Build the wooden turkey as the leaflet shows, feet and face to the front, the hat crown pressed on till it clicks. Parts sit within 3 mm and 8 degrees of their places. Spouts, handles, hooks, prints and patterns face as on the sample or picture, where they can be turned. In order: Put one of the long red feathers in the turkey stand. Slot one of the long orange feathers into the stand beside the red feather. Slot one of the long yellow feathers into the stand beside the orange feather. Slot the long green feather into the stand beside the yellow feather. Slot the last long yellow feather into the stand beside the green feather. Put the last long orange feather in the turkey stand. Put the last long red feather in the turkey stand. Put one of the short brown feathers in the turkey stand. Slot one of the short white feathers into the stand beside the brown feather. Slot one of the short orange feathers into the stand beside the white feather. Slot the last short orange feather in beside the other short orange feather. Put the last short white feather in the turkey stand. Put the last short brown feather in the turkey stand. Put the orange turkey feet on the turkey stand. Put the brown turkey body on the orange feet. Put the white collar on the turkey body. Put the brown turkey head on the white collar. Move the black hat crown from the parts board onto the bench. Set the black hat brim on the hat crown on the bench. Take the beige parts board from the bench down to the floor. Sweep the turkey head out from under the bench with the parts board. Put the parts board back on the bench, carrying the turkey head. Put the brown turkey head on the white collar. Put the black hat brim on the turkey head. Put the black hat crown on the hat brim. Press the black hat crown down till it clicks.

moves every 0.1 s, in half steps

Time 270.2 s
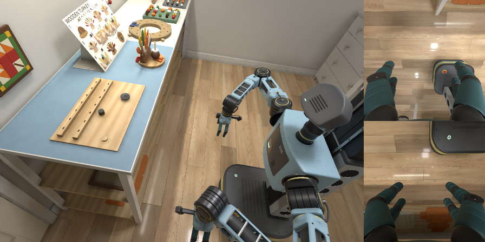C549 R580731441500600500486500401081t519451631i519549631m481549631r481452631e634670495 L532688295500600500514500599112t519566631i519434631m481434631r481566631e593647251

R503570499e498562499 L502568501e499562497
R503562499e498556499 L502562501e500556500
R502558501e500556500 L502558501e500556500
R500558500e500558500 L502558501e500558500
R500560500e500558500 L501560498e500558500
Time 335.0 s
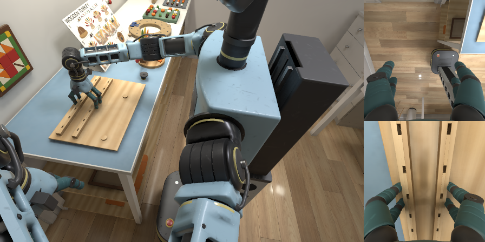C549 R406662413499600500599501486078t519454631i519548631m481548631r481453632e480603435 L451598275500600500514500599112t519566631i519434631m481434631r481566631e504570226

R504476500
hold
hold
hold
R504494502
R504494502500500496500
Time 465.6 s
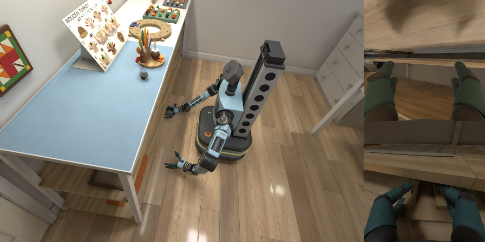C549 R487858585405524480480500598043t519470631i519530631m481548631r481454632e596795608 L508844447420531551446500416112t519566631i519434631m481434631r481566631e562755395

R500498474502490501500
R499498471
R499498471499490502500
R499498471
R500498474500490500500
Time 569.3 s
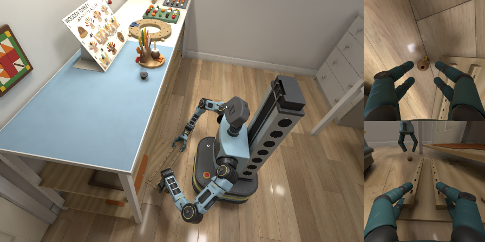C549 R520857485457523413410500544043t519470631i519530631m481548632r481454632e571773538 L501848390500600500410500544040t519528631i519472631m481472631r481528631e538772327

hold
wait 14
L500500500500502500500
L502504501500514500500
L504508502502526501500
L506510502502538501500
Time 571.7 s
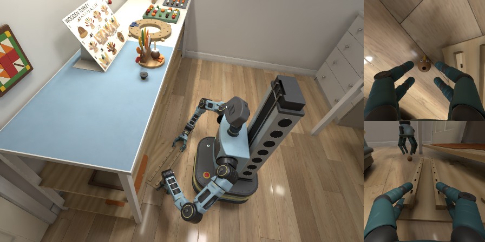C549 R520857485457523413410500545043t519470631i519530631m481548632r481454632e571773538 L502851391500600500433500574040t519528631i519472631m481472631r481528631e537772328

L505528504502540501500
L504538502502530501500
L502542501
L502542501
L502540501499504502500
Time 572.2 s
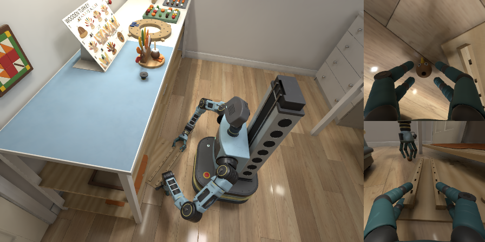C549 R520857485457523413410500545043t519470631i519530631m481548632r481454632e571773538 L503859392500600501448499586040t519528631i519472631m481472631r481528631e537774330

L502536501
L501524498
hold
hold
hold
hold
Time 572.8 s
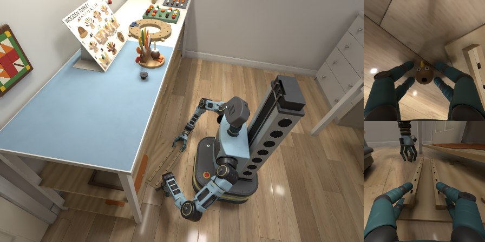C549 R520857485457523413411500545043t519470631i519530631m481548632r481454632e571773538 L503863391499600500449500586040t519528631i519472631m481472631r481528631e537776331

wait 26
Lt500490500i500508500m500508500r500492500
Lt500486500i500511500m500511500r500489500
Li500511500m500511500r500489500
Li500509500m500511500r500491500
Lm500510500r500495500
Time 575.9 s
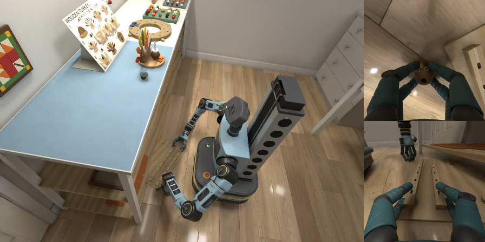C549 R520857485457523413411500545043t519470631i519530631m481548632r481454632e571773538 L503863391500600500449500586015t519515631i519484631m481484632r481516631e537776331

Lm500511499
L499500502t500498499i500502499m500512497r500498499
Li500503499r500496499
Lt500496498i500503498m500507496r500495498
Lm500501497r500494498
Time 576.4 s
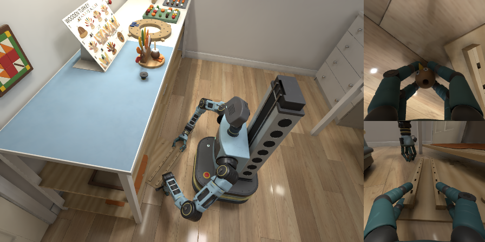C549 R520857485457523413411500545043t519470631i519530631m481548632r481454632e571773538 L503863392500600500449500586010t519513631i519487631m481494630r481513631e537776331

Lt499499500i500500499m500493500r500499500
Lt499501501i500498501m500489502r500502501
Lt500502501r500503501
Lm500497501
hold
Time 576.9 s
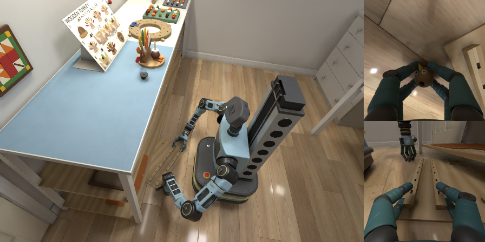C549 R520857485457523413411500545043t519470631i519530631m481548632r481454632e571773538 L503863392500600500449500586011t518513631i519486631m481485631r481513631e537776331

hold
hold
hold
hold
hold
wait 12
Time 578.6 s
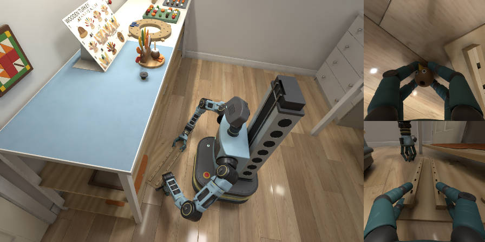C549 R520857485457523413411500545043t519470631i519530631m481548632r481454632e571773538 L503863392499600500449500586012t519514631i519486631m481485631r481513631e537776331

hold
hold
hold
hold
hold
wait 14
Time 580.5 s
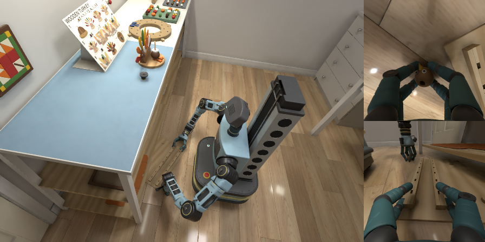C549 R520857485457523413411500545043t519470631i519530631m481548632r481454632e571773538 L503863392499600500449500586012t519514631i519486631m481485631r481513631e537776331

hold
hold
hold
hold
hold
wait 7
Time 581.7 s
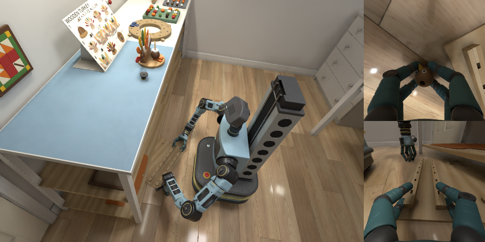C549 R520857485457523413411500545043t519470631i519530631m481548632r481454632e571773538 L503863392500600500449500586012t519514631i519486631m481485631r481513631e537776331

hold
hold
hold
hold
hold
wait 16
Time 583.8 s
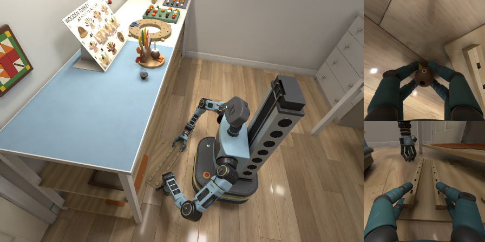C549 R520857485457523413411500545043t519470631i519530631m481548632r481454632e571773538 L503863392500600500449500586012t519514631i519486631m481485631r481513631e537776331

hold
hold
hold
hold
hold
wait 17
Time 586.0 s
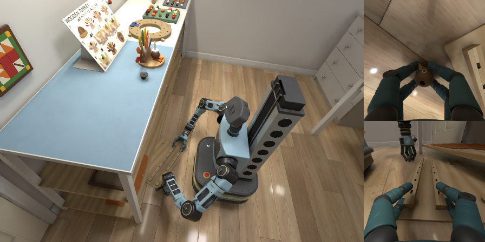C549 R520857485457523413411500545043t519470631i519530631m481548632r481454632e571773538 L503863392500600500449500586012t519514631i519486631m481485631r481513631e537776331

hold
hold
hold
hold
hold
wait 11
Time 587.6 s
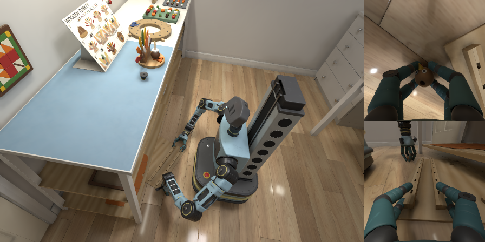C549 R520857485457523413411500545043t519470631i519530631m481548632r481454632e571773538 L503863392500600500449500586012t519514631i519486631m481485631r481513631e537776331

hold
Rt500484500i500516500m500456491r500542491 L500486500
Rt500473500i500527500m500466498r500532498 L501474498
Rm500467499r500531499 L502460496500502500500
Rm500469500r500529500 L500450494
Rm500471500r500528500 L501444492500504500500
